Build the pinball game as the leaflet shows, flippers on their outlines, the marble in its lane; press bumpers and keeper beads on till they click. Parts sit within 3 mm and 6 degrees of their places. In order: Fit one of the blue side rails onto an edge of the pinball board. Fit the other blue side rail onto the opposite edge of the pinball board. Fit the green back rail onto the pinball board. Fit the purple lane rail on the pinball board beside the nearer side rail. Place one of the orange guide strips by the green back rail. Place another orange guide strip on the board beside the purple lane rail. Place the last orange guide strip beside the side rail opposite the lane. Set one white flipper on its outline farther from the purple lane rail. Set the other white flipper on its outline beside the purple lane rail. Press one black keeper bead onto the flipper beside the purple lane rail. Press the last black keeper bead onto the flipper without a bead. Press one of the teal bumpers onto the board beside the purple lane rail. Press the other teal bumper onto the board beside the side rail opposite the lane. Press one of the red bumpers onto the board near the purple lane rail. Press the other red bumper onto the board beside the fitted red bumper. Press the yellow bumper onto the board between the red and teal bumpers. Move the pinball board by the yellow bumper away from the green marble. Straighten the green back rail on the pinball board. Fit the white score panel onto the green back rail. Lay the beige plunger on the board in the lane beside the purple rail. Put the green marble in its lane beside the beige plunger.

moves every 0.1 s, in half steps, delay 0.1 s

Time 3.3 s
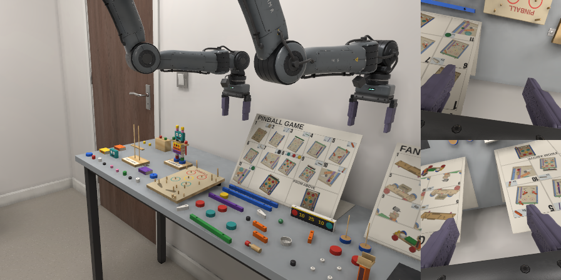C517 R621560491500600500429500571094e541511448 L527572570500600500429500571094e446516529

hold
B500504500
B500515500
B500529500
B500542500
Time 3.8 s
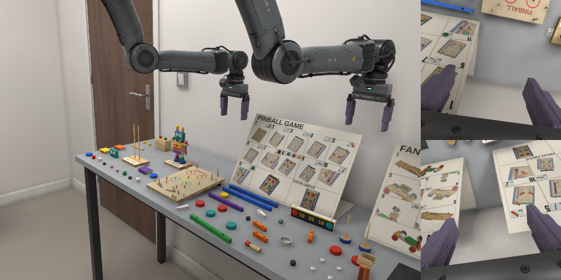C517 R618560494500600500429500571094e540511450 L524572572500600500429500571094e444516531

B500551500
B500557500
B500558500
B500556500
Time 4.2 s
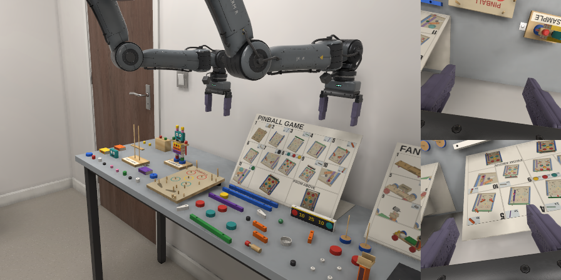C517 R601560511500600500429500571094e524511465 L507572589500600500429500571094e429516546

B500549500
B500540499
B500528499
B500514500
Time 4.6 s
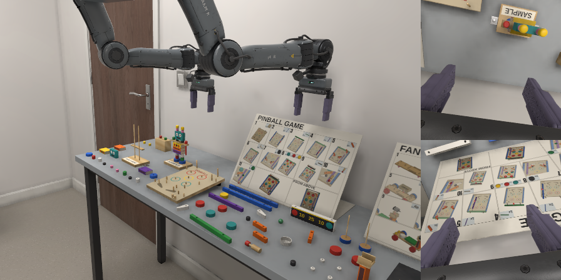C517 R586560525500600500429500571094e508511481 L492572604500600500429500571094e413516562

hold
hold
hold
hold
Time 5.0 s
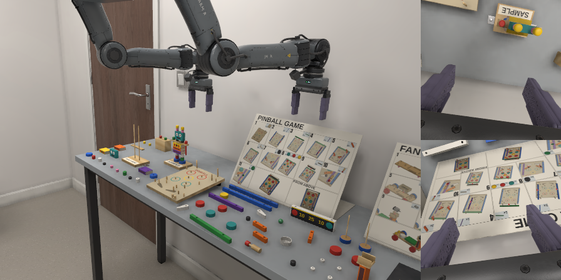C517 R585560526500600500429500571094e506511483 L492572605500600500429500571094e411516564

hold
hold
R493502496500488500460 L494496506500498500500
R484506492500474500460 L488490511501494498500
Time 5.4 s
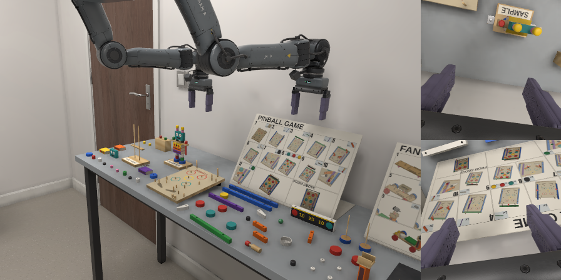C517 R585560526500600500428500570094e506511483 L491572605500600500429500571094e411516564

R469512485500452500460 L476484520500490496500
R457518478500434500500 L465478530502488494500
R449524472500422500460 L453470537503484495500
R447526471500416500460 L444462543504482493500
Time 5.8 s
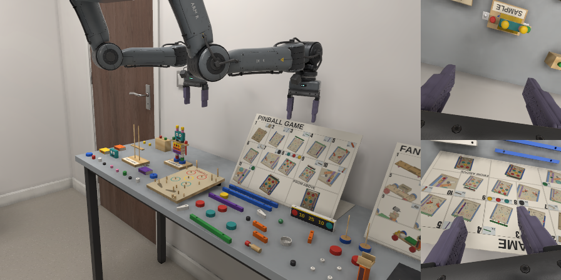C517 R577563522500600500406500535063e500515481 L485568611504600501424502564094e407517563

R449530472500416500466 L433458546507480493500
R449536472500416500500 L425454547507478493500
R447546471500416500500 L422450545506478494500
R450552474500420500500 L418448543508478495500
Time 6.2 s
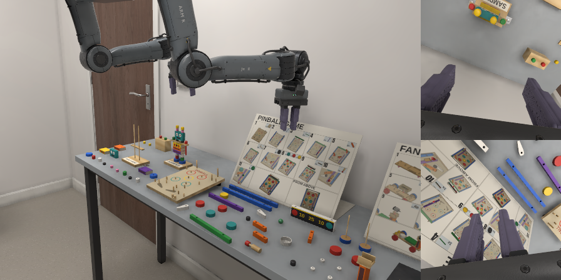C517 R566571516500600500405501470021e488519476 L470558621509599507414504551094e397520561

R460558477499436502500 L419448539510480495500
R473558483499454502500 L425450533511482497500
R486544491500474500500 L435454525510484499500
R494526498500490500500 L443460519508488498500
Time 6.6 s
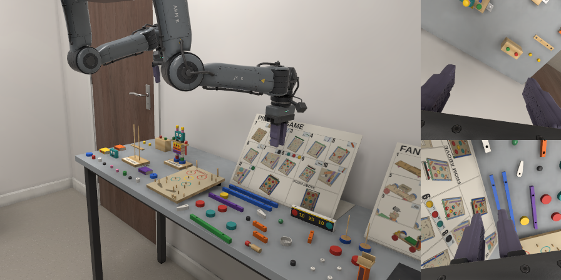C517 R558583511500600500427500432021e483520469 L452546629510598516408504538094e387521559

R498514499 L458472514506492499500
R500508500 L476484508503494499500
L489492502
L497498501
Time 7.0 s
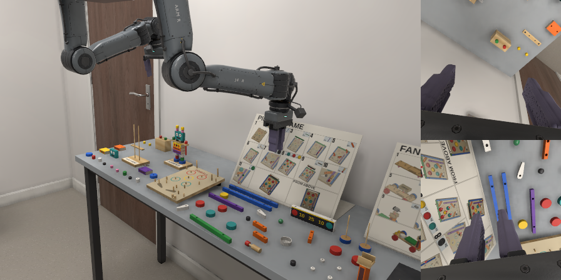C517 R557586511500600500429500430021e484520467 L444541631511597520406504533094e382521558

hold
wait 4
L501500498
hold
hold
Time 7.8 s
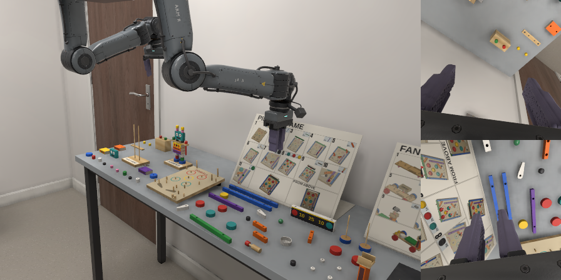C517 R557586512500600500428500430021e484520467 L444540631510597520406503533094e382521558

hold
R500504500 L500504500
R500512500e498512499 L500512500e501512498
R500526500e497528501 L500526500e501528498
R498538499e498538499 L500538500e500538500
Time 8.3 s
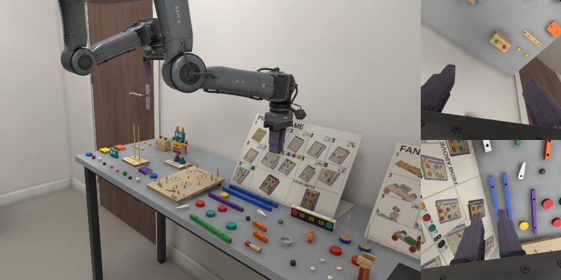C517 R558588512500600500428500430021e484521467 L444543631510597520406503533094e382522558

R498546499e503540495 L500546500e497540498
R500550500e504540493 L500550500e496540495
R500544500e502540497 L500544500e499540497
R500540500e500540500 L500538500e500540500
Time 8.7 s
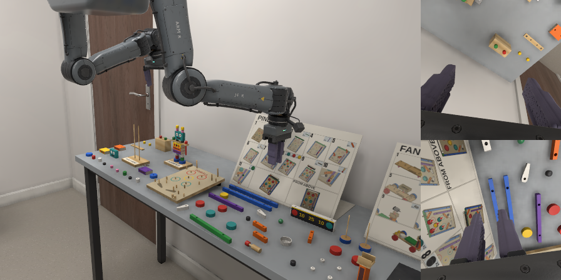C517 R557599511500600500429500430021e485530466 L444553631510597520406503533094e382530557

R502538501e500540500 L500538500e500540500
R499538502e500540500 L500538500e500540500
R499538502e498540499 L500538500e500540500
R500538500e498540499 L500536500e500540500
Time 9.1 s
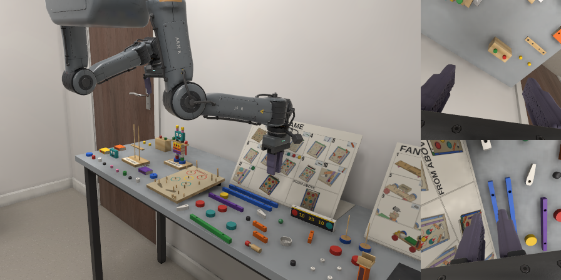C517 R557607512500600500428500430021e485538466 L444562631510597520406503533094e382539557

R500538500e498540499 L500538500e500540500
R500540500e498540499 L502540501e500540500
R500540500e501540498 L500540500e498540499
R500536500e500540500 L500536500e500540500
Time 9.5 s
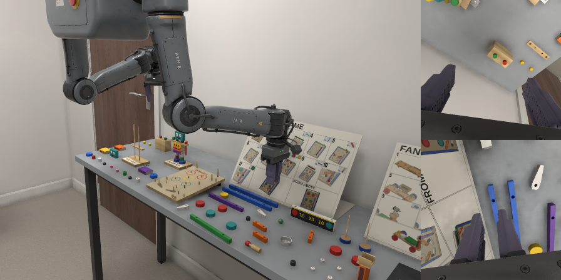C517 R557616512500600500429500430021e485547466 L444571631511597520406503533094e382548557

R501526498e494540506 L500528500e502540504
R500514500e494526506 L500514500e502526504
hold
hold
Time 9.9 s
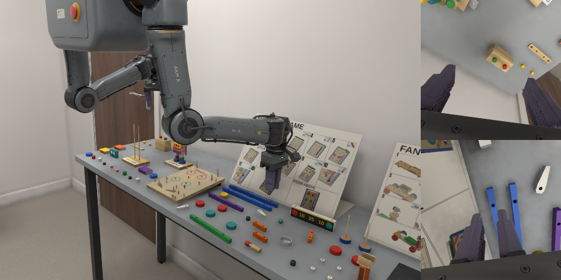C517 R557621512500600500429500430021e484555467 L444575631511597520406503533094e382556558

hold
L500502500
hold
R494506506
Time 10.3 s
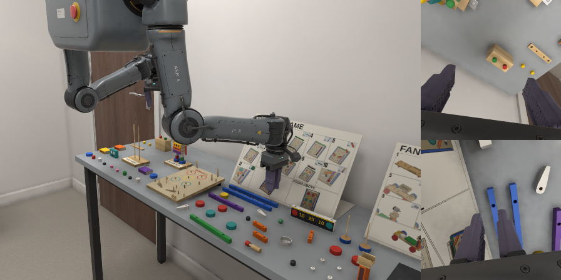C517 R557621511500600500428500430021e484555467 L444575631510597520406503533094e382556558

R483516513501498498500
R470528521
R460538529500498500500
R466542528
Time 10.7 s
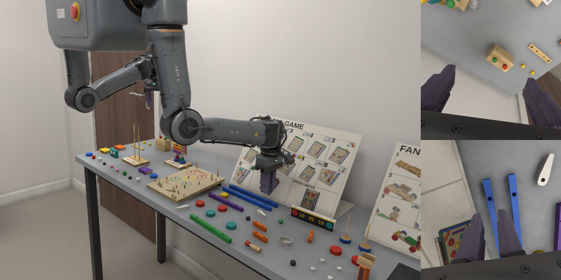C517 R553626515500600500429500429021e483555465 L444576631510597520406503533094e382556558

R479542518
R491534506
R497522501
R500512500
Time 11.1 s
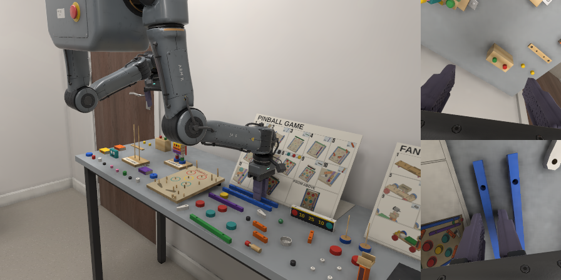C517 R549634518500600500430500429021e485555462 L444575631510597520406503533094e382556558

hold
hold
R500500500500500500479
hold
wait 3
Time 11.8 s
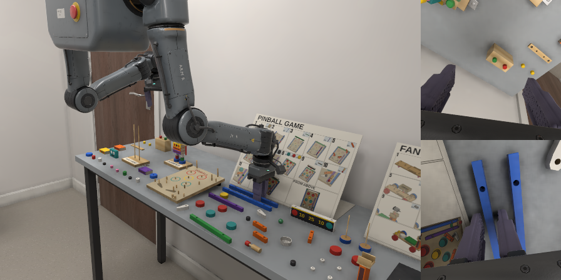C517 R549635518500600500429500429021e486555462 L444576631510597520406503533094e382556558

hold
hold
hold
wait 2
R500482500
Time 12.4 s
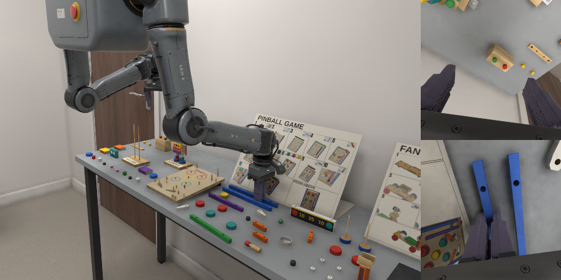C517 R549635518500600500430500429009e486555462 L444576631510597520406503533094e382556558

R494462501500504500500
R463448503503528499500
R425442502503556499500
R396456503501576498500
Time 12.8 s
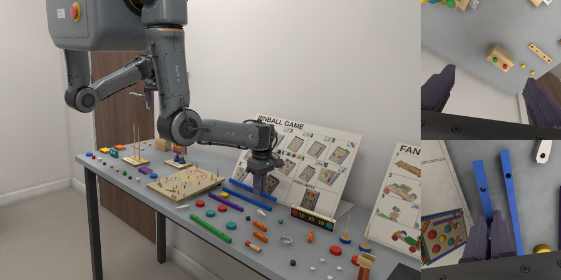C517 R546627519501600501423501436009e479556462 L445575631511597520406504533094e382556558

R385474506503586499500
R381486505504590500500
R381494505504590500500
R383500506504588500500
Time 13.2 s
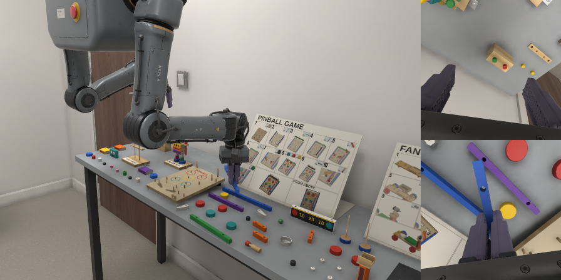C517 R521620520503600502400503494009e461554451 L444576631510597520406503533094e382556558

R387506507507586500500
R402514505506576502500
R422518503506560502500
R453520503503536502500
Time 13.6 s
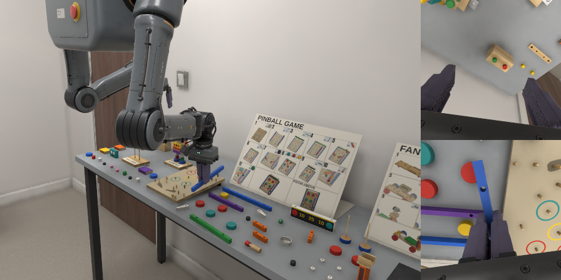C517 R497621521505600504417502555009e463551435 L444576631510597520406503533094e382556558

R480518502502516501500
R493512503
R497508501500502500500
hold
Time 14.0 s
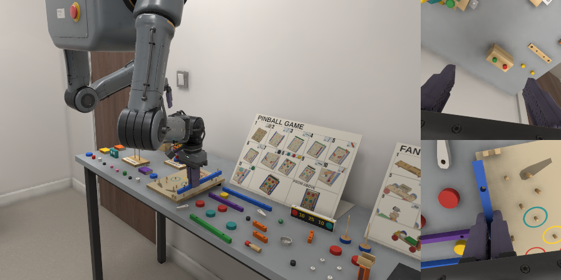C517 R490625521505600505428500569009e463550434 L444576631510597520406503533094e382556558

hold
hold
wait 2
R500504500500502500500
R500506500
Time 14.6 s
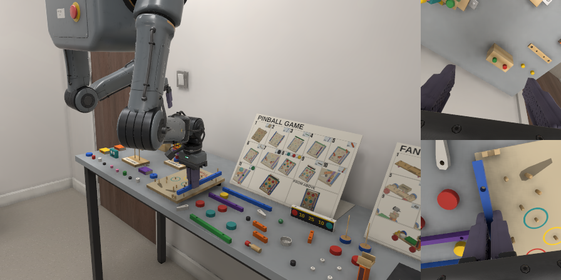C517 R490625521505600505428500570009e463550434 L444576631510597520406503533094e382556558

R500508500
R500510500
R500512500
R500512500
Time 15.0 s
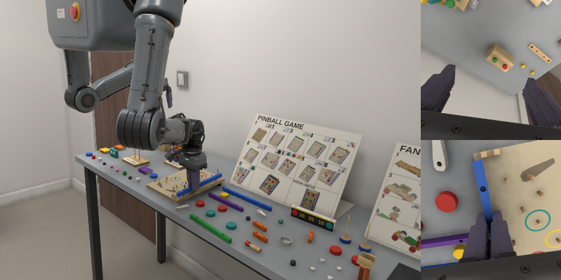C517 R490628521505600505429500570009e463550435 L444576631510597520406503533094e382556558

R500510500
R502508501
R500506500
hold
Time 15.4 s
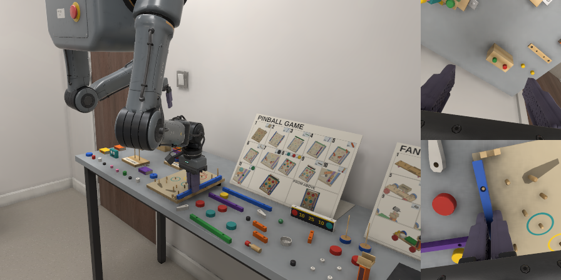C517 R490630521505600505429500570009e462551436 L444576631510597520406503533094e382556558

hold
R500500500500500500510
R500500500500500500506
hold
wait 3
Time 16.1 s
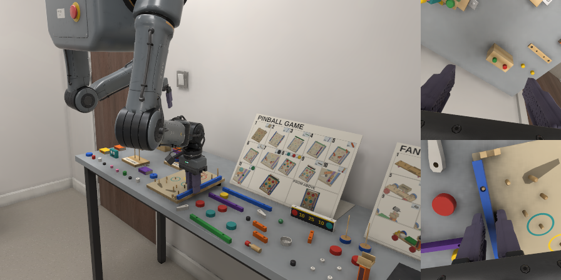C517 R490630521505600505429500570019e462551436 L444576631510597520406503533094e382556558

R498490499
R498474499
R518464495498484499506
R554460489496454500500
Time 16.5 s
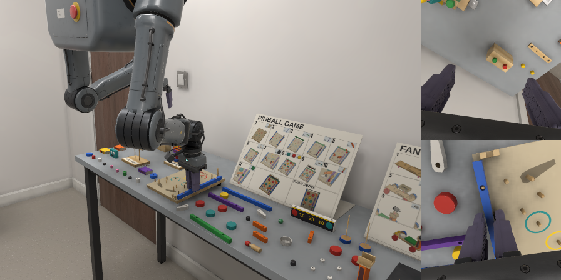C517 R490627521505600505429500570015e463550435 L444576631510597520406503533094e382556558

R585468485496430500500
R596480483496418500500
R600492480493412500500
R604498481493412500500
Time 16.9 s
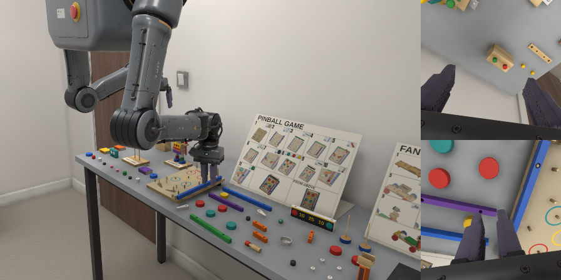C517 R506620518504600504404502529021e458551439 L444576631511597520406503533094e382556558

R604504481496412500500
R602508481496412500500
R591514484496420500500
R578518488497434501500
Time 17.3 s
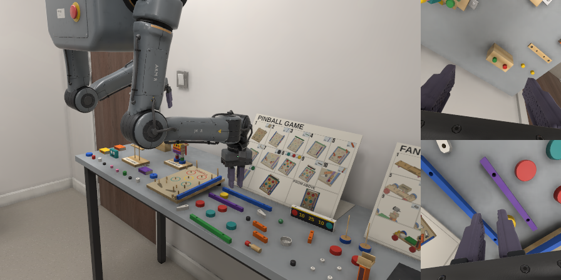C517 R529621514501600501408502462021e462555455 L444576631510597520406503533094e382556558

R557520489499452502500
R532520494499474502500
R514516497498488499500
R506508499
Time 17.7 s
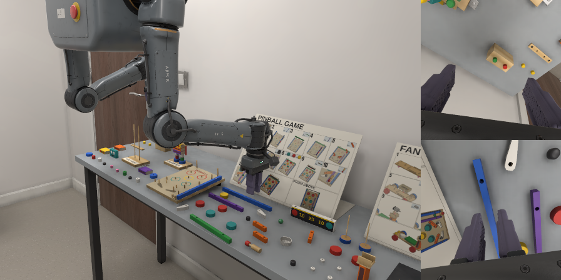C517 R542626512500600500428500431021e474556460 L445576631511597520406503533094e382556558

R500502500
hold
hold
R492508509
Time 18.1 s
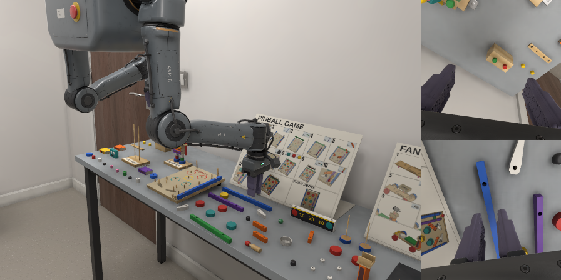C517 R542627512500600500429500429021e475556459 L444576631510597520406503533094e382556558

R483520515
R483530515
R489532510
R497526505
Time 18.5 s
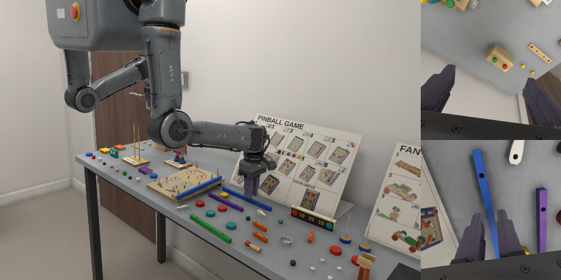C517 R540631514500600500429500429021e477556457 L444576631510597520406503533094e382556558

R498518503
hold
hold
R500500500502500501479
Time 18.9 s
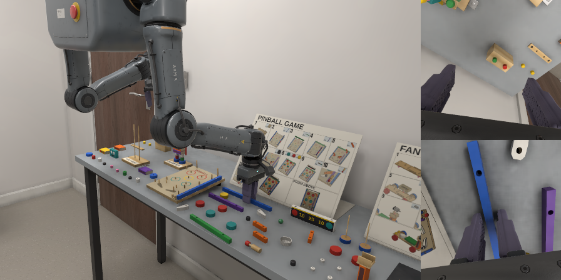C517 R539635515500600500429500429021e479555456 L444576631510597520406503533094e382556558

hold
hold
hold
hold
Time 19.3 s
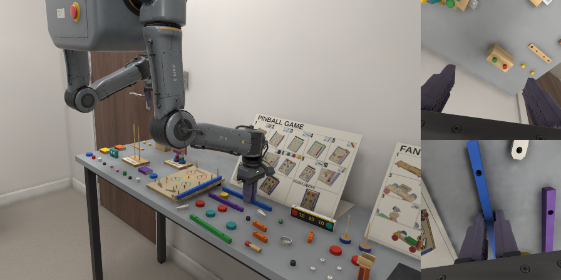C517 R539635515500600501429500429010e479555456 L444576631510597520406503533094e382556558

hold
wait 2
R500484500
R499464502
R487440506500506500500
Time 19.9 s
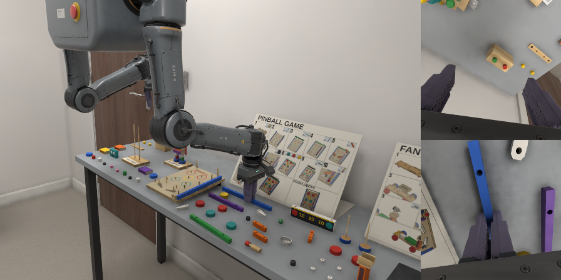C517 R539633515500600501429501429009e478555456 L444576631510597520406503533094e382556558

R470422514500516500500
R441428529500534500500
R417442542500550500500
R401458549501558498500
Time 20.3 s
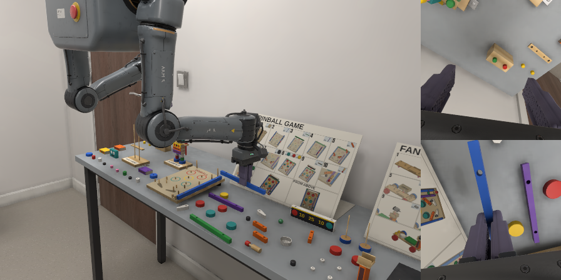C517 R532618518501600501420501440009e466556461 L444576631510597520406503533094e382556558

R395472550503560499500
R394482552504562500500
R394490556504562500500
R394496556503562502500
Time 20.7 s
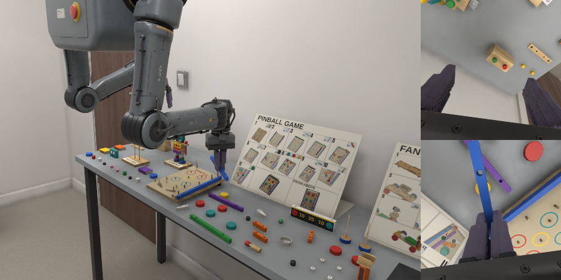C517 R510611529503600502402503482009e462555452 L444576631510597520406503533094e382556558

R392502555503564502500
R393510553504562500500
R396516553504562500500
R401526551506560502500
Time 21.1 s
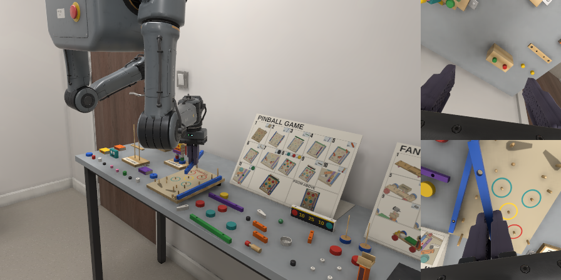C517 R486611542504600503405503530009e473555450 L444576631510597520406503533094e382556558

R407534550506554502500
R428542540503542502500
R454544528503530502500
R479536515
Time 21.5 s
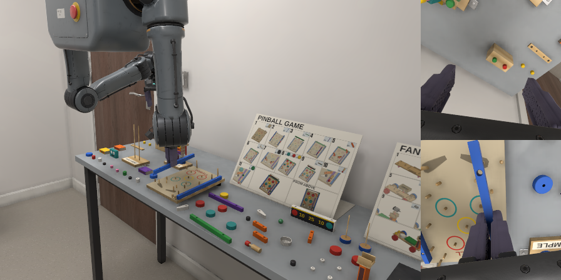C517 R466619552505600504424501565009e477556461 L444576631510597520406503533094e382556558

R492524505500504500500
R499512502500502500500
R502506501
R501504498
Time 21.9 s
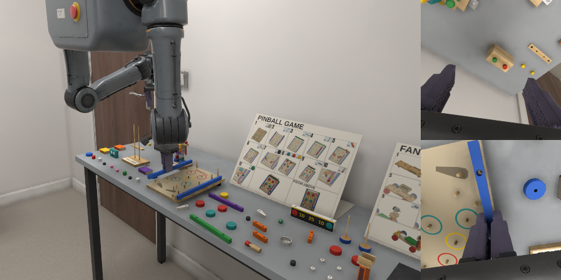C517 R463625554505600505429500571009e475556463 L444576631510597520406503533094e382556558

hold
R500500500
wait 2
R500502500
R500506500
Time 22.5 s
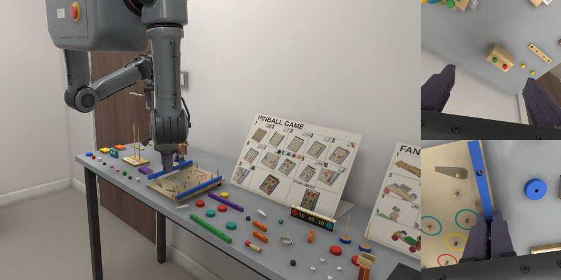C517 R463625554505600505429500571009e475556463 L444576631510597520406503533094e382556558

R502510501
R502510501
R500510500
R500510500
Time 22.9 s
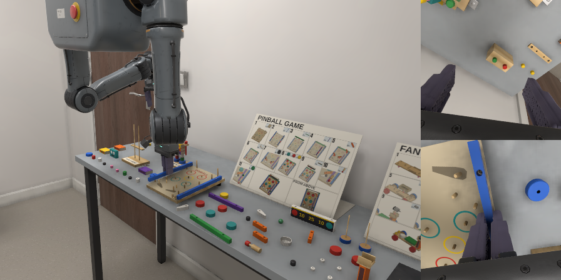C517 R463627554505600505429500571009e475556464 L444576631510597520406503533094e382556558

R500510500
R500510500
R500506500
hold
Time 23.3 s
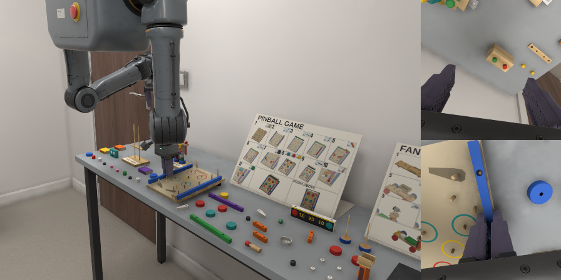C517 R463629554505600504429500571009e474556464 L444576631510597520406503533094e382556558

R500500500
hold
R500500500500500500510
R500500500500500500506
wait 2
R500498500
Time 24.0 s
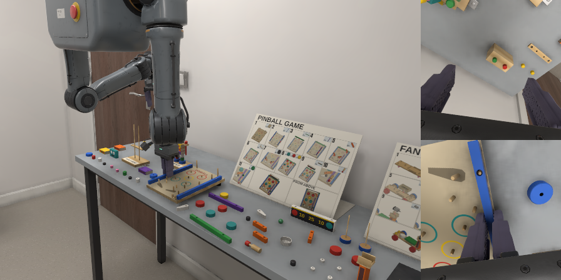C517 R463629554505600505429500571015e474556464 L444576631510597520406503533094e382556558

R498484499
R502466494500496500500
R514456466500484500500
R529454435498470499506
